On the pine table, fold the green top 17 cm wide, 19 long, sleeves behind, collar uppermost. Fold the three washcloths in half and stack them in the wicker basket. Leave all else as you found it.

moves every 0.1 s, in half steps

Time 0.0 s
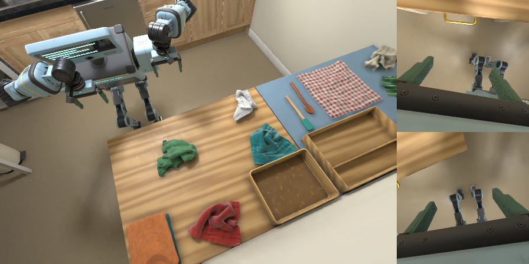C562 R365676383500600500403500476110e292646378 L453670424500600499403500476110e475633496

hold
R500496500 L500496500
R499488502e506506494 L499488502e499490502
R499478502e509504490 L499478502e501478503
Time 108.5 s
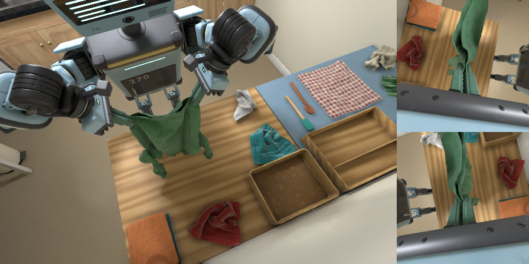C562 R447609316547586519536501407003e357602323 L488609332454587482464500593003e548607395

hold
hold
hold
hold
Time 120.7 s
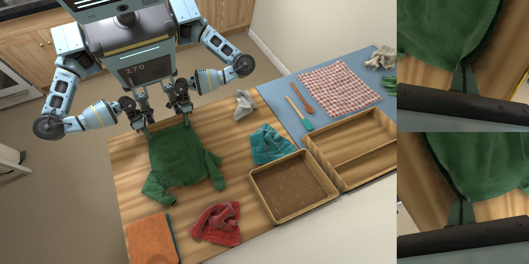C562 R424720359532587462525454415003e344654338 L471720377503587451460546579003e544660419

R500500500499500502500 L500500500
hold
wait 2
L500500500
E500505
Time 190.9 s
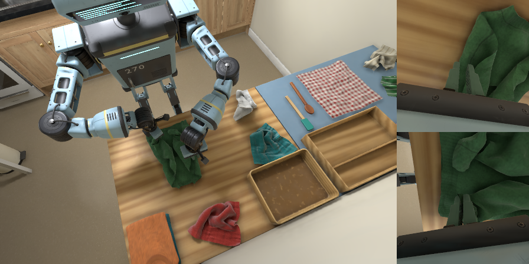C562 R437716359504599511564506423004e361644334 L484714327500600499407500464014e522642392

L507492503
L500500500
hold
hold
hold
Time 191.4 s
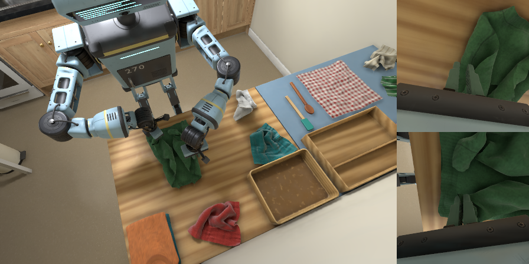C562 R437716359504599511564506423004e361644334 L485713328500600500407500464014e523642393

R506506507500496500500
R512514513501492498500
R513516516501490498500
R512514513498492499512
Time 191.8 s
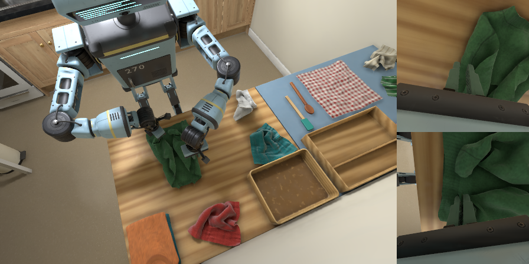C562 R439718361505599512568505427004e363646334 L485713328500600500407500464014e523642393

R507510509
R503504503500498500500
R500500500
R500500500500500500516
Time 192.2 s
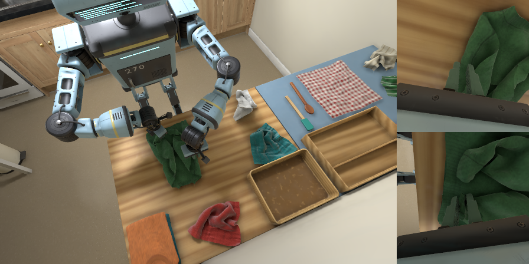C562 R440719362504599511569505428016e365646334 L485713328500600500407500464014e523642393

hold
hold
hold
R500496500
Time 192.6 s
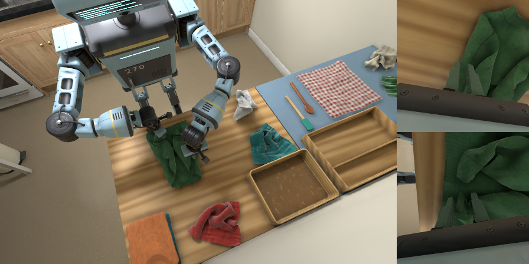C562 R440719362504599511569505428032e365646335 L485713328500600500407500464014e523642393

R502478505
R505458509
R506448513
R504450510500502500500
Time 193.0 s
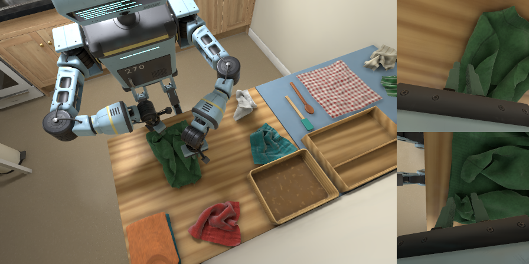C562 R440710364504599511569505428032e365643334 L485713328500600500407500464014e523642393

R495466496500514500500e493474497
R486482481500526500497
R482492476501532503500
R482492474501534503500
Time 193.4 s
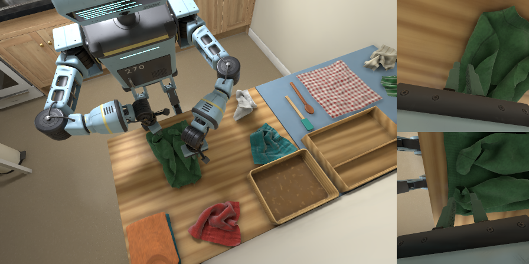C562 R438706361505599510554506416029e362639333 L485713328500600500407500464014e523642393

R483492472499534502500
R481492473499534502497
R481492473499534502500
R482490474499532502500 L499500502
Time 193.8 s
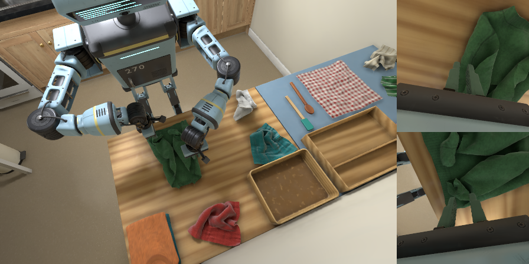C562 R434704355507599508531506405026e356638334 L485713328500600500407500464014e523642393

R482490474499532502500 L500500511
R482492474500532500497 L500498522
R482492476500534500500 L499498525
R482492476499534502500 L497498525
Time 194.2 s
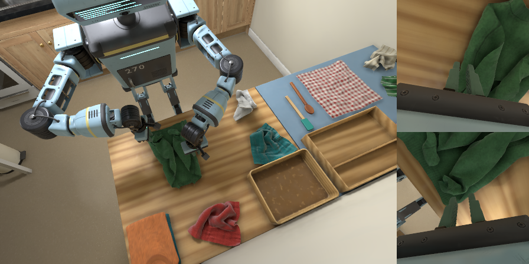C562 R430703350508599507510506401023e350638334 L485713331500600500407500464014e526641395

R481492473499532502500e480488503 L499498525
R481492473499532502497 L499498525
R482492474499534502500 L498498527
R482490474499534502500 L498498527
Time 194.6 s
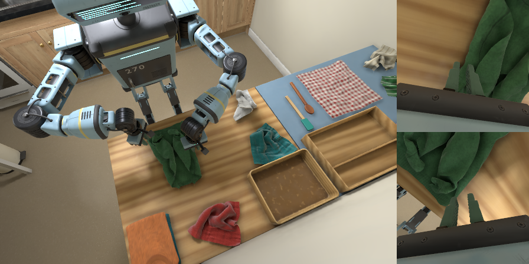C562 R426701343508600504482505402020e345636335 L484712338500600500407500464014e530641397

R485494473499532502500 L499498525
R488498471501532503500 L499498525
R490502470501532503500 L497498525e512490509
R490502470500532504497 L499500523
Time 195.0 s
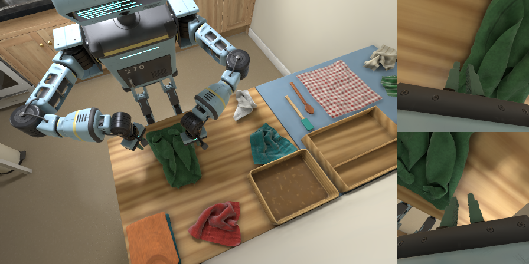C562 R423700337507600503459505409020e343636336 L484712343500600500407500464014e533640400

R490500470499532504500 L499498514
R491500473499532502500 L500500506
R490500472501532503500
R490500470500532504500e500492500
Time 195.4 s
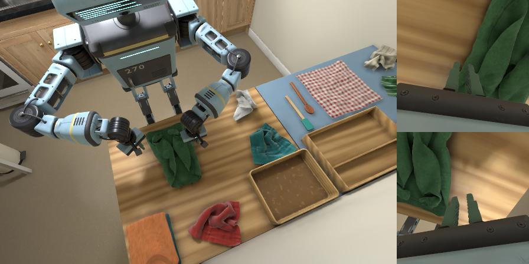C562 R421700331505600501438504421017e342636336 L484712344500600500407500464014e534639401

R490500470500530504500
R491498473499530502500
R490502472499532502500
R490500470500532504497
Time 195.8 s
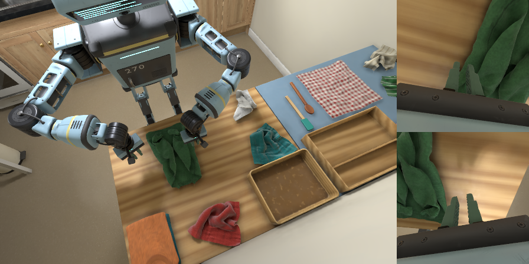C562 R419700325503600500424503436017e341635336 L484712344500600500407500464014e534639401

R490500472500532504500
R491500473499532502500
R490500470499532502500
R490500472501530503500
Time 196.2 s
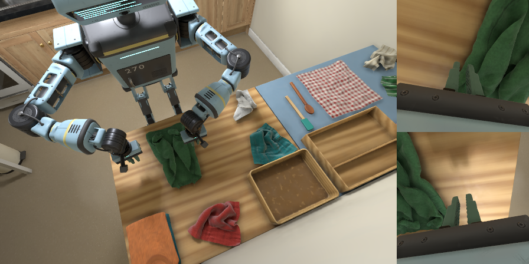C562 R417700319501600500409501458014e342635336 L484712344500600500407500464014e534639401

R494500483501518503500
R498500495499506502500
hold
hold
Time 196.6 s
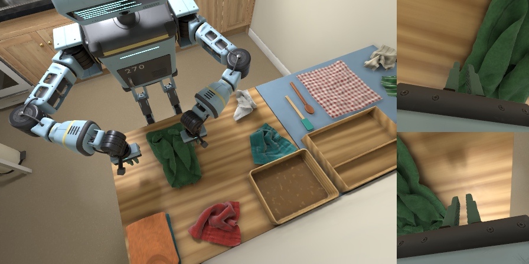C562 R417700317500600500407500463014e342635336 L484712344500600500407500464014e534639401

hold
hold
L492512503
L486524507
L489538506
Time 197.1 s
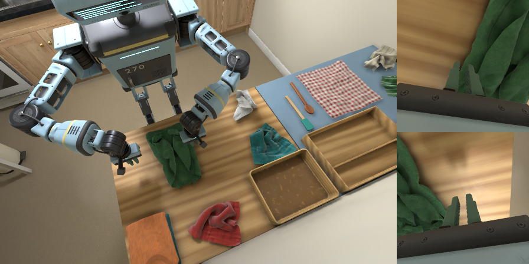C562 R417700317500600500407500463014e342635336 L482714345500600500407500464014e533640400

L493544501
L489530496
L481510493
L478500491
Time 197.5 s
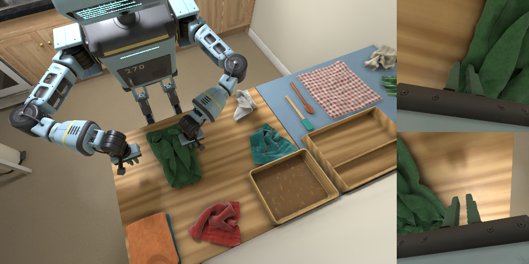C562 R417700317500600500407500463014e342635336 L480720345500600500407500464014e531644399

L476500490
L478500491
L480502492
L487508495
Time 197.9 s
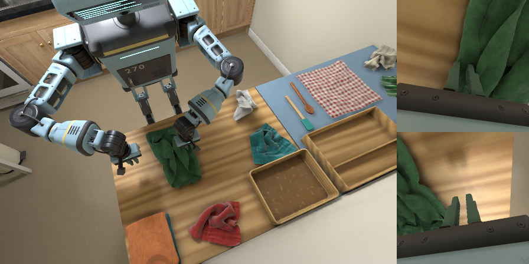C562 R417700317500600500407500463014e342635336 L475720343500600500407500464014e527645396

L494512498
L500516500
L500516500
L500514500
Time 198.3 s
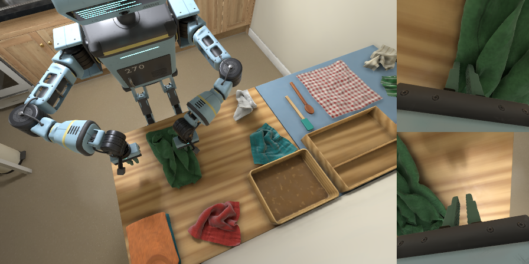C562 R417700317500600500407500463014e342635336 L474722342500600500407500464014e526646396

L502510501
L502496501e501490498
L500478500
L500464500
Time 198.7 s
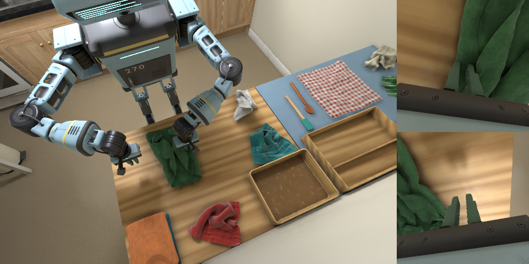C562 R417700317500600500407500463014e342635336 L474720342500600500407500464014e526644396

L501458503
L508470518
L513484537
L518490546
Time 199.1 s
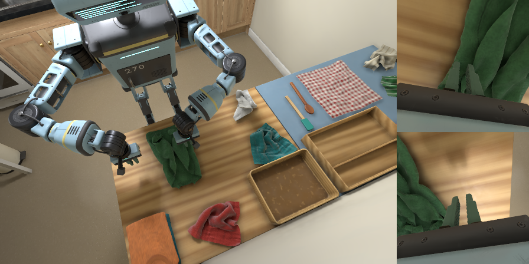C562 R416700317500600500407500463014e342635336 L475714345500600500407500464014e530641398

L518490546
L518490546
L515492543e529486524
L510494528
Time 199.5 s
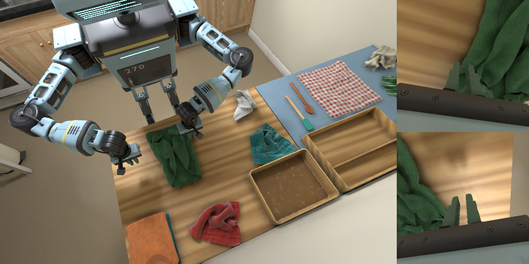C562 R417700317500600500407500463014e342635336 L480712356500600499407500464014e537639404

hold
hold
hold
hold
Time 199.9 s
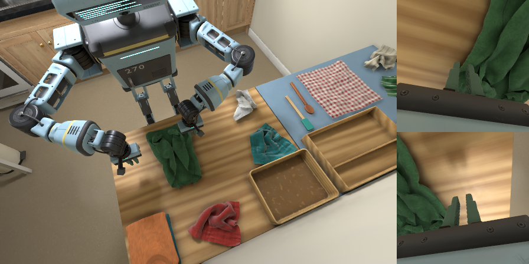C562 R417700317500600500407500463014e342635336 L480712357500600500407500464014e538638405

hold
R501506530504500489504e474500507 L509496506499500502500
R499512562509500478507 L516490513498500506500
R496512576511500472500 L520486519497500507500
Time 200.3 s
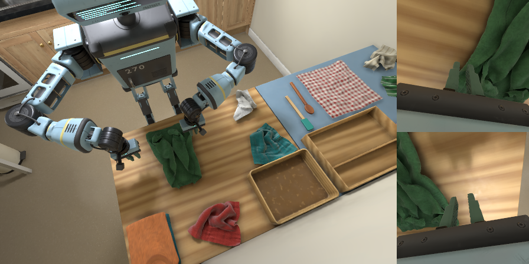C562 R416702325510599504408511463021e337636337 L482710359498600499407497464014e541638407

R498510577511500472504 L520486519497500507500
R498512575511500472500 L521488517498500506500
R498512575511500472503 L520488514498500506500
R496512574511500472500 L519486516498500506500
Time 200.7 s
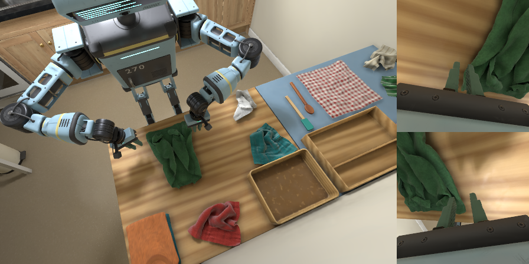C562 R416704341530595512412533465028e324641343 L487708363493600497407492464014e546637414

R495512571511500472500e451514532 L519486516498500506500
R497520557512500475500 L521488517498500506500
R498528542511500478500 L521488517498500506500
R497532535509500478500 L521488517499500508500
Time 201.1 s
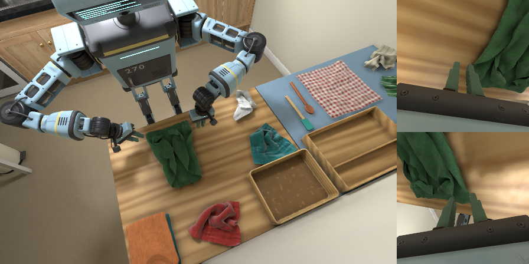C562 R415709353547586519420550468028e315645349 L491705366489599495407488465014e551636421

R496532533509500478500 L519486516499500508500
R496532533509500478500 L519486518498500506500
R498530532508500480500 L519488516498500506500
R499518519 L512494509
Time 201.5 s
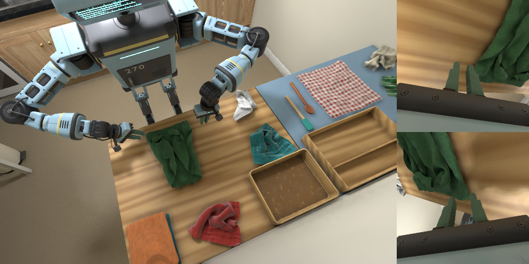C562 R414715360559577524428564472028e309649355 L495702370484598494408482465014e555636429

R500508506501500496500
L500500500
hold
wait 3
R499500502
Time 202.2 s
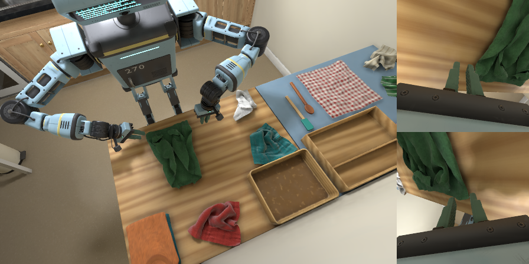C562 R414716360560577524429564472028e308650355 L495702370484598494408482465014e556636430

hold
hold
hold
R503510503
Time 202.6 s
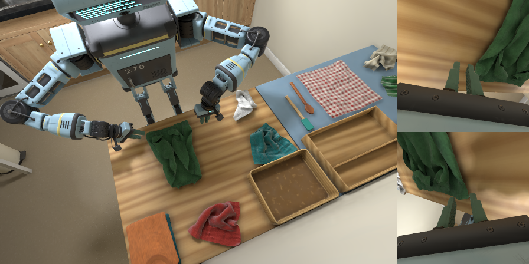C562 R414716360560577524429564472028e308650356 L495702370484598494408483465014e556636430

R504522506
R504520506
R504510501
R503506499
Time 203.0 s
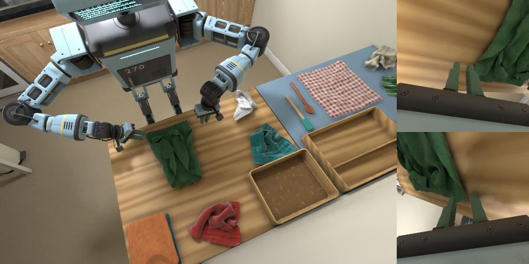C562 R415719361560577524429564472028e309652355 L495702370484598494408483465014e556636430

R500508500
hold
hold
hold
R507500503
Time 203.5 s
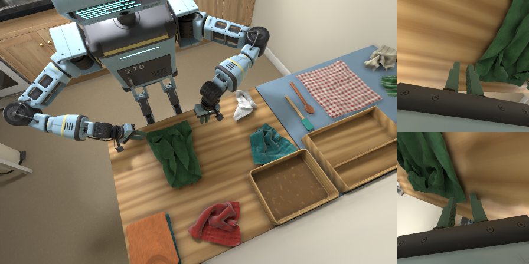C562 R415720361560577524429564472028e310652355 L495702370484598494408483465014e556636430

R515500506
R519502507
R519500507
R519502507
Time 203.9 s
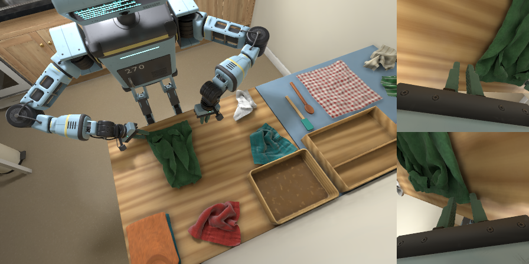C562 R418720362560577524429564472028e312653354 L495702370484598494408483465014e556636430

R519502507
R519500507
R519502507
R517502507e514502491
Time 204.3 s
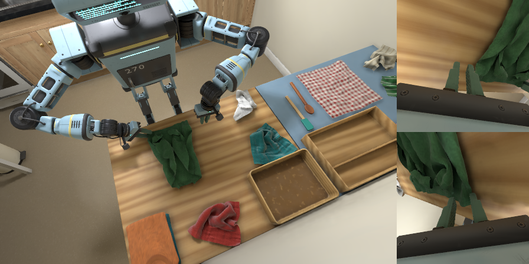C562 R422720364560577524428564472028e315655352 L495702370484598494408483465014e556636430

R516502509e514502491
R513502505
hold
hold
hold
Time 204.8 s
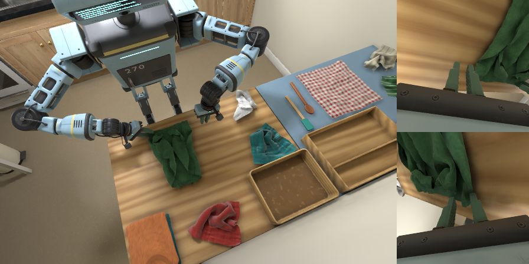C562 R424720365560577524429564472028e317655351 L495702370484598494408483465014e556636430

R499504502496500509500
R497506501493500519497
R497506501490500524500
R496506500490500524500
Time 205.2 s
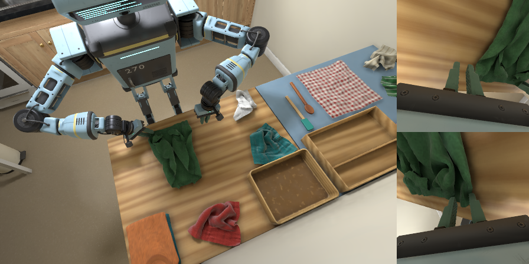C562 R424721365553582521423557470025e321655348 L495702370484598494408483465014e556636430

R494506498490500524500
R494504498492500525497
R494504498492500527500
R496504499490500524497
